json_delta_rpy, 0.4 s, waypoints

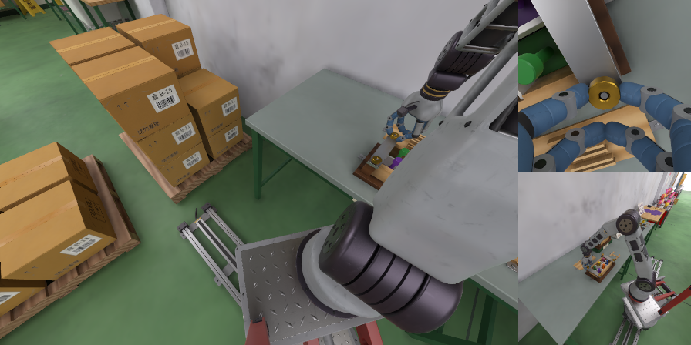R 628 -397 97, 2 -11 -99, 98 19 0, 21, tips 18 -18 146, 18 19 146, -18 6 142, -18 -5 142. Base. Camera 292 175 519, 54 -12 -83, -21 -98 0

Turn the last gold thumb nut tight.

{"arm": {"position": {"x": -14.1, "y": 3.7, "z": 0.0}, "rotation": {"roll": -0.3, "pitch": -0.2, "yaw": -51.6}, "grip": 0.05, "thumb": {"thumb_x": 0.3, "thumb_y": 17.4, "thumb_z": -7.0}, "index": {"index_x": 0.0, "index_y": -25.7, "index_z": -11.0}, "middle": {"middle_x": 0.0, "middle_y": -11.3, "middle_z": -6.5}, "ring": {"ring_x": 0.0, "ring_y": 11.5, "ring_z": -5.5}}}
